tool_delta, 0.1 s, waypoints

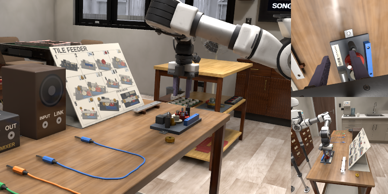R 154 275 1312, 0 100 0, 87 0 -50, 40. Base. Camera 373, 1 22 98, 100 -5 0

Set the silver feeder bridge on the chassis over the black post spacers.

R506441501500500501500 B499500500
